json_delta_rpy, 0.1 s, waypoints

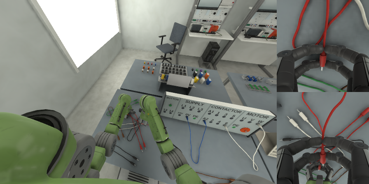R 403 41 961, 0 0 -100, -98 21 0, 0, tips 18 -7 129, 18 7 128, -18 11 131, -18 -12 131. L 462 215 847, 0 0 -100, -94 34 0, 0, tips 18 9 129, 18 -7 128, -18 -12 130, -18 11 130. Base. Head 14 50. Camera 107 20 1655, 62 16 -77, 25 -97 0

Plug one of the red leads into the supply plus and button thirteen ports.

{"right": {"position": {"x": 0.2, "y": 0.2, "z": 0.0}, "rotation": {"roll": -0.1, "pitch": 0.4, "yaw": 0.0}, "thumb": {"thumb_x": 0.0, "thumb_y": 6.4, "thumb_z": -3.9}, "index": {"index_x": 0.0, "index_y": -10.0, "index_z": -5.5}, "middle": {"middle_x": 0.0, "middle_y": -16.0, "middle_z": -8.7}, "ring": {"ring_x": 0.0, "ring_y": 16.9, "ring_z": -9.5}}, "left": {"position": {"x": 0.0, "y": 0.0, "z": 15.3}, "rotation": {"roll": 0.0, "pitch": 0.1, "yaw": 0.0}, "thumb": {"thumb_x": 0.0, "thumb_y": -5.5, "thumb_z": -3.4}, "index": {"index_x": 0.0, "index_y": 9.4, "index_z": -6.0}, "middle": {"middle_x": 0.0, "middle_y": 14.9, "middle_z": -8.3}, "ring": {"ring_x": 0.0, "ring_y": -14.9, "ring_z": -8.3}}, "base": {"forward": -0.1, "left": 0.7, "turn_left": 0.0}}
